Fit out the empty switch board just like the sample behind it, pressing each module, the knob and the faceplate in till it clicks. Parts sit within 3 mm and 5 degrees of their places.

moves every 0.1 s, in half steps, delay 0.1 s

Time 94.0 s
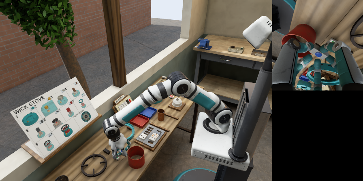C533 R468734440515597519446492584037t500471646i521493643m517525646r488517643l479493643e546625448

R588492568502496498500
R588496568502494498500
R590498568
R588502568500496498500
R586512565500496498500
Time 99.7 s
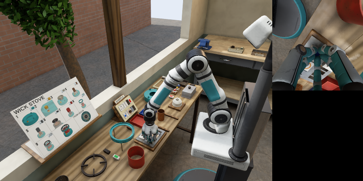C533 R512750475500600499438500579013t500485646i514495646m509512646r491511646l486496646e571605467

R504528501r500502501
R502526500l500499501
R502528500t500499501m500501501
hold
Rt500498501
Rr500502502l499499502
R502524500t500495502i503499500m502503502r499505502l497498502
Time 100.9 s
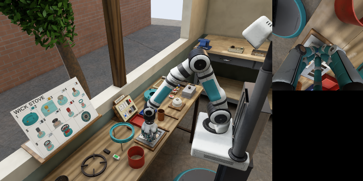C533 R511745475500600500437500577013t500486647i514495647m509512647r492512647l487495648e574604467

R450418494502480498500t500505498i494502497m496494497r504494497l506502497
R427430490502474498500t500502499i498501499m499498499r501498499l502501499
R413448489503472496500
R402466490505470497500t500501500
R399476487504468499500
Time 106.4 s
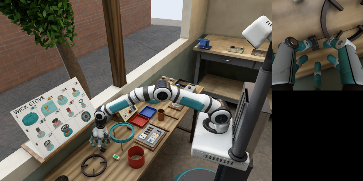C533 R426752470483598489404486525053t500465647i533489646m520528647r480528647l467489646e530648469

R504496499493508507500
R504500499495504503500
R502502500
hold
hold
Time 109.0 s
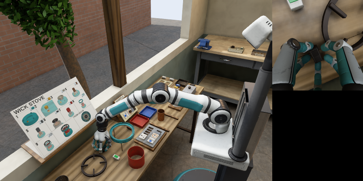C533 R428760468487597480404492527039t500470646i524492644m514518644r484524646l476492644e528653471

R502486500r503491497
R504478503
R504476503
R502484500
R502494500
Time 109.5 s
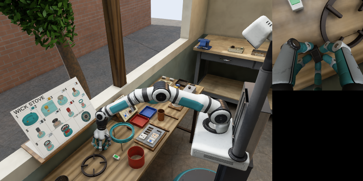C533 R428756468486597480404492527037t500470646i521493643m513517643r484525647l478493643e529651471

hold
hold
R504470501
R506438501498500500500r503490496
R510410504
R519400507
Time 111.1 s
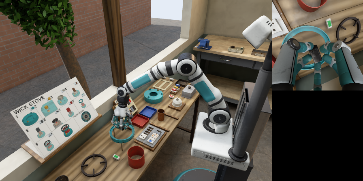C533 R464722479485597478404492528037t500470646i521493643m512517643r482524647l478493643e563610473

R604508534500500500500r505490496
R606508534498502500500
R606508532
R606508532
R604512532
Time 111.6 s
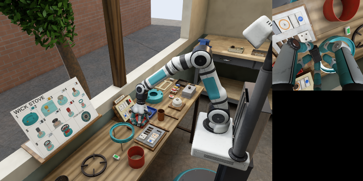C533 R496725489485596478405492530037t500470646i521493643m512517643r482524647l478493643e580602474

R602520531
R598532531500502500500
R591548527
R571566522
R550578517
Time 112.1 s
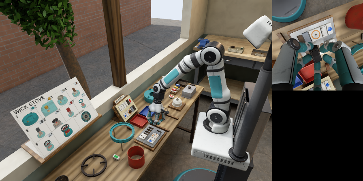C533 R523733498484596477405491531037t500470646i521493643m512517643r482524647l478493643e592598474

R529572509
R512556504
R504530501
R502508500
hold
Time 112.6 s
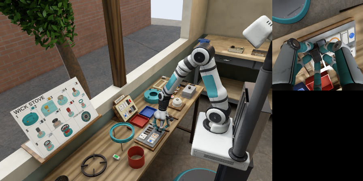C533 R530749500485596477405492531037t500470646i521493643m512517643r482524647l478493643e583603482

hold
hold
hold
R500498500
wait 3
R500504498
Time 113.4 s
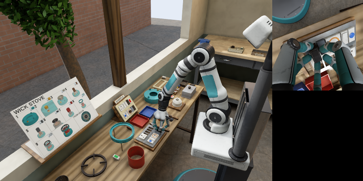C533 R529749500485596478405492531037t500470646i521493643m512517643r482524647l478493643e583603482

R501508496502498502500
R501508496
R502506498
R502504500
R502504500
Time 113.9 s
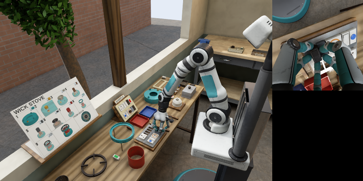C533 R529751499484596478405491530037t500470646i521493643m512517643r482524647l478493643e581603483

R502504500
R502504500
hold
hold
Rt500504499r504493497
Rt500502500r501497499
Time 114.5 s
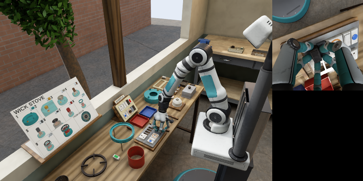C533 R529752499484596478405491530037t500471646i521493643m512517643r482524647l478493643e580604484

Rt500499500r499500500
Ri501500500m501501500r499500500l499500500
Rt500499499i502499500r499501500l498499500
Rm501502500
Rt500498500i503499500m502502500r498501500l498499500
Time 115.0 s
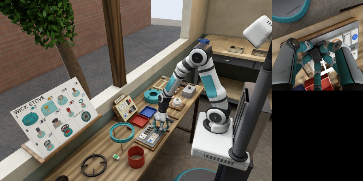C533 R529752499484596478405491530040t500469646i521493643m513517643r481525647l477493643e580604484

R502500500m501502500r498501500
R502498500t500499500r499501500
R502486500i503499501m502503501l498500501
R502476500502500498500t500500501i505499503m504505504r503498499l495499503
R502474500509500493500t500504501i501500503m501502504r505495499l499500503
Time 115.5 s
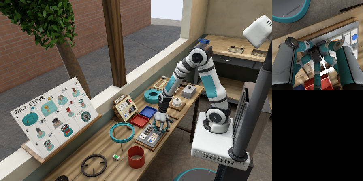C533 R529751499484596478405491530044t500467646i524492644m515520643r480527647l475492643e581603483

R504480501514500488500t500507500i496501502m498497502r506492499l504501502
R504488503518500487500t500510500i491503501m495493501r507491500l508502501
R504494503518500487500t500511500i489504500m493491500r507491500l510503500
R502498502519500485500t500511500i495502500m497496500r504494500l510503500
R502500502516500487500t500505500i495502500m497496500r503496500l505502500
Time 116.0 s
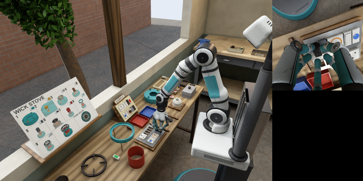C533 R530747500494599491404496529028t500477647i520493647m513517647r488517647l479493647e584601477

R502500502512500492500t500503500i498500500m499498500
Rt500503498i493502497m496494497r504495497l505502497
R504498501t500501500i498501500m499498500r501499500l502501500
Rt500502500i497501499m498498499r502498499l503501499
R502500500t500504498i494502497m496496497r503495497l506502497
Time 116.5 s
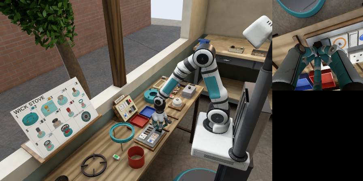C533 R530747501500600500404500529013t500485646i513496646m509511646r492511645l486496646e582601476

Rt500501500i501500500m500500501r499500500l500500501
R502506500t500499501m501501501l498499501
R502512500498500500500r498502502
R502514500
R502516502i501500501
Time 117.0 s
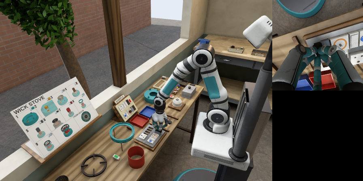C533 R530749501500600500404500529012t500485646i513496646m508511646r491511646l487496646e581602476

R500520502
R500526502t500503499i502501502
R500532502t500504498i503501502m501502501r501501500
R500532502
R500530502t500506497i504501502m501503502
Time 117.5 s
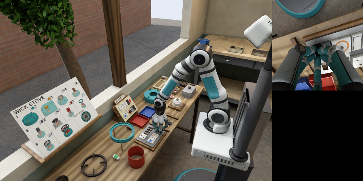C533 R530751500500600499404501529014t500482648i512495646m508510645r492511645l486495646e579603478

R500530502i504501503r499502502
Ri500502500m499500500r501500500l503501498
Rt500509496i495503498m497496498r503496498l507502496
R500524502i495503497
R500494500t500508496
R500458500t500507497
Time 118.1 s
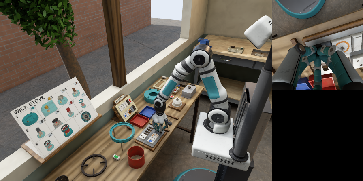C533 R531752500501600499404501529011t500483647i510496644m507509644r493510644l490496644e578603478

R500424500500500502500m498497498r502497498l502502499
R504412499t500499501i505499503m502503502r498503502l495499503
R504428501
R502448502t500499501
R500472502
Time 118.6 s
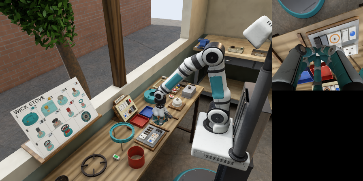C533 R531736500500600499404500529011t500486646i511496645m508510645r492511645l489496645e593598471

hold
R502500500
hold
hold
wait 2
R502502502
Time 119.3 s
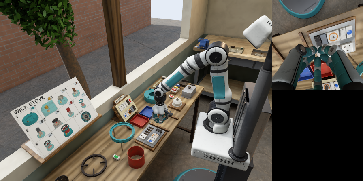C533 R531731500500600499404501529014t500485647i514495646m509512646r491512646l486495646e595597469

hold
hold
hold
B500497500
B499491500
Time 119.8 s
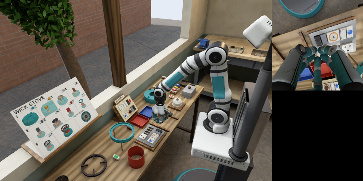C533 R530732500500600499404501529014t500485647i514495646m509512646r491512646l486495646e595597470

B498482500
B498472500
B498462499
B497454499
B496448500
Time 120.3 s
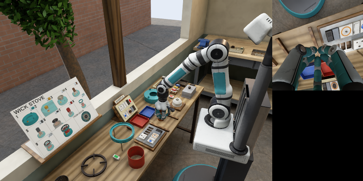C533 R536732511500600499404501529014t500485647i514495646m509512646r491512646l486495646e601597480

B496443500
B496438499
B495435499
B495433499
B495433499
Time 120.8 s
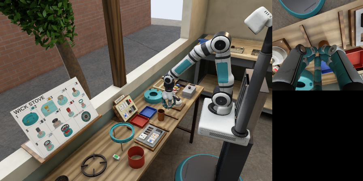C533 R553732544500600499404501529014t500485647i514495646m509512646r491512646l486495646e615597509

B495434499
B495437500
B496440500
B496445499
B496451499
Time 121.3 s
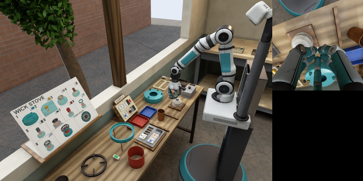C533 R569732575500600499404500529014t500485647i514495646m509512646r491512646l486495646e632597541

B497459500
B498468500
B499477500
B499486500
B499494500
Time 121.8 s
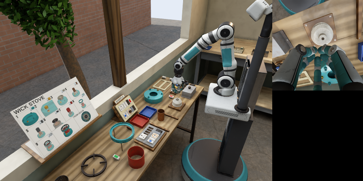C533 R578732592500600499404500529014t500485647i514495646m509512646r491512646l486495646e641597560

R501498496
hold
hold
hold
R502496502
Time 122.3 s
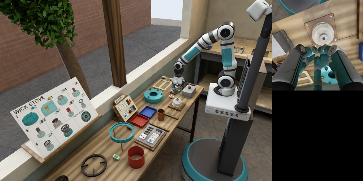C533 R578732592500600499404501529014t500485647i514495646m509512646r491512646l486495646e642597561

R503484507t500496500i504499500m502503500r498503500l496499500
R504474515t500493500i507498500m505506500r496506500l493498500
R505482541498500502500t500490500i510497500m506509500r494508500l490497500
R506496572t500489500i511496501m507510501r493509501l489496501
R506510594495500503500t500489500i512496501m507510501r493510501l488496501
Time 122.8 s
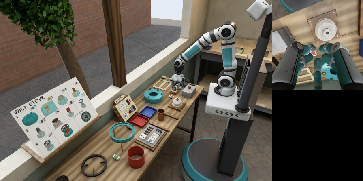C533 R578728599500600498404500529029t500477647i521493646m513518646r487518646l479493646e644597561

R507516603495502503500t500489500i511496500m507509500r493510500l488496500
R509520605495502503500r495507500
R509520605495500505500m503504500
R509522605495500505500
R509522605495502505500
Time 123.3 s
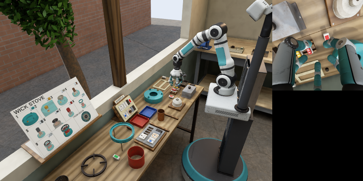C533 R580733627496600492405498530055t500464647i534489646m521528646r479529647l466489646e635601576

R509522603497502506500
R509520603497500506500
R509520603495500505500
R509522603495502505500
R509522603495502505500
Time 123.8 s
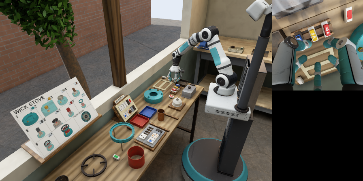C533 R581739656491599487405496531056t500464647i534489646m521529647r479529647l465489646e630612596

R509520603495500503500
R507520601495500503500
R507522601497502506500
R508524597497502506500
R508526586
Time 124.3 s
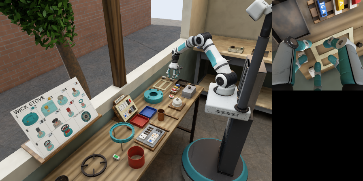C533 R583746684487597481406494532056t500464647i534489646m521529647r479529647l465489646e628629616

R505526564500500502500
R504524537
R502514514
hold
R500496498
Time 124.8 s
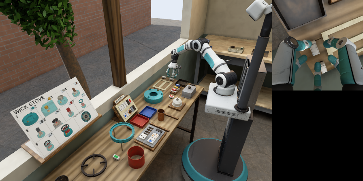C533 R583752697486597480406493532056t500464647i534489646m521529647r479529647l465489646e627643626

hold
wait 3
R499496494
hold
R499496496
hold
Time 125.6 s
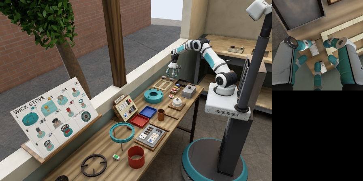C533 R583752696486597480406493532056t500464647i534489646m521529647r479529647l465489646e627643626

hold
R503518496500502500500
R505538495500506502500
R505536497
R502522498
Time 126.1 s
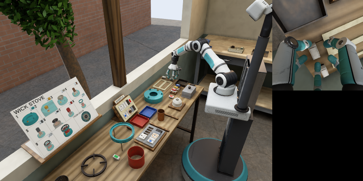C533 R583757696485597480407492535056t500464647i534489646m521529647r479529647l465489646e627645627

R500510498
hold
hold
Rt500502500i499501500m499499500r501498500l501500500
Rt500506500i496502500m497496500r503496500l504501500
Rr503496500
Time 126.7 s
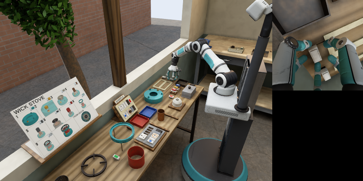C533 R583759696485597481407492535054t500465647i534489646m521529647r480528647l466489646e627646627

Rt500505500i496501500m497496500r503496500l504502500
Ri496501500m498497500l504502500
Rt500503499i497501499m498498499r502497499l502501499
Rt500506497i494502497m496494497r505493496l506502497
Rt500507497i493502497m495494497r506491496l506502497
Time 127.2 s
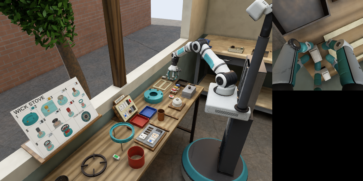C533 R583759696485597481407492535044t500470647i528491646m517523646r482525647l471491646e627646627

Rt500507497i493502497m496494497r505491496l506502498
R500492498i496501499
R500486498
R500480498r503490497
R502478498
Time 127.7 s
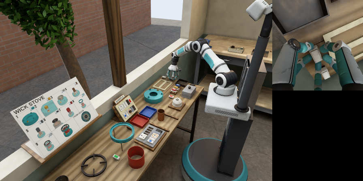C533 R583758696485597481407492535037t500471646i521493643m512517643r484525646l478493643e627646627

R502482498
hold
R501498496
hold
hold
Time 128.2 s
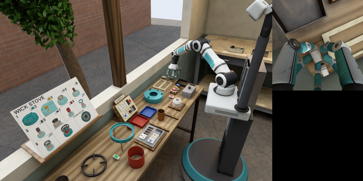C533 R583755696485597481407492535037t500471646i521493643m512517643r483525647l478493643e627644626

hold
R499472496
R496448489
R488438463
R476444435
R466456415
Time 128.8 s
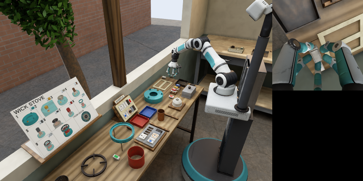C533 R582747693485597481407492535037t500471646i521493643m512517643r483525647l478493643e628637622

R463472405498498500500
R462484400
R462490400
R462492400
R462492400
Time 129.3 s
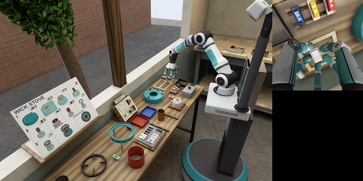C533 R572740667485597480406492534037t500471646i521493643m512517643r483525647l478493643e625622607

R462492400
R462492400
R462492402
R462492402r503489496
R462494402498498500500
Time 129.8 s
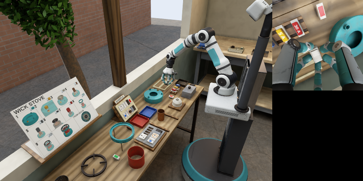C533 R561739640485597480406492534037t500471646i521493643m512517643r483525647l478493643e623613593

R462494400
R462494402
R462492402
R462492402
R464492403
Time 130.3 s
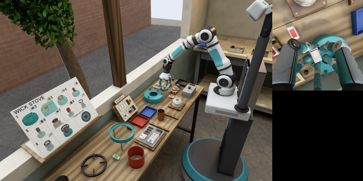C533 R551737612486597480406493533037t500471646i521493643m512517643r482524647l478493643e621608580

R464494403498498502500
R462492402
R462494402
R464494403t500506498r505490495
R464492403
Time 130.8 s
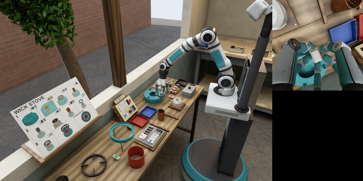C533 R541736588485597479406493533037t500471646i521493643m512517643r482524647l478493643e618606569

R464492403
R464492403
R463494405498498502500r503491497
R461494404
R462492402i501500500m500501501r503492497l499500500
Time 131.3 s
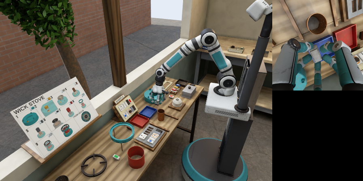C533 R530735560485597479406493533037t500470647i521493643m512517643r483524646l478493643e615607560

R462492402t500506498m501501501r503492497
R463492405i502500501l499499501
R463492405r502492497
R464494403498498500500
R464494403i501499500m500501500l499500500
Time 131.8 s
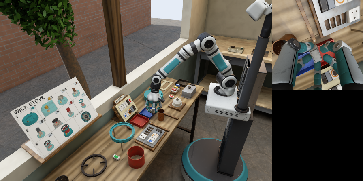C533 R519733533485597479406493532038t500470647i522493644m513518644r483524646l477492644e608611550

R463498405t500505498m501502500r502494497
R463508405i502499501m501502501r502494498l498500501
R467520409i501500500m500501500r503493497l499500500
R473540422t500507497i498501499m499498499r504491496l502501499
R479558442i497501499r505491497
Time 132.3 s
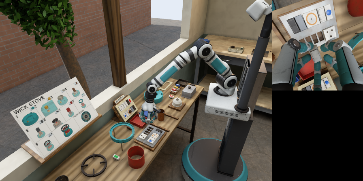C533 R508735503486597479405493531040t500470647i524492644m514519644r482524646l475492645e600619538

R489560470m499498499
R497548491
R502526500r505490496
R502506500500498502500
hold
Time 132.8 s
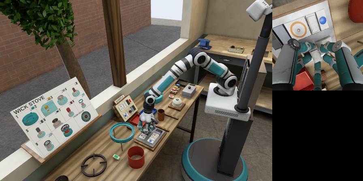C533 R505749495486597478405493531038t500471646i521493643m513517643r483524647l477493643e592628533

hold
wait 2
R503498505
R505498505
hold
hold
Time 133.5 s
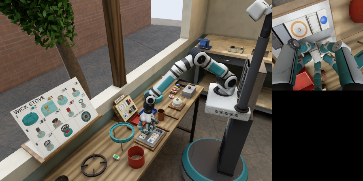C533 R505749495486597478405493531038t500471646i521493643m513517643r483524647l477493643e592628533

hold
R502500500
R502504500500500502500
R502506500
R502504500
R502504500
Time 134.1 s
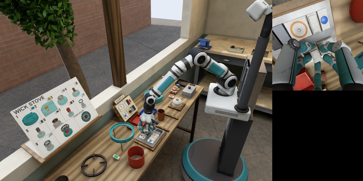C533 R505750495485596478405492531038t500471646i521493643m513517643r483524647l477493643e592628533

R502504500
R504504501
R504502501
hold
R502500500
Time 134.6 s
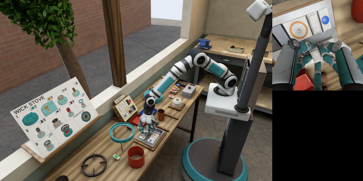C533 R505752495485596478405492531038t500471646i521493643m513517643r483524647l478493643e592629533

hold
hold
Rt500503499r502495498
Rt500501500r500500501
Rt500499500i501500500m500501500r500501500l499500500
Rm501501500r499500500
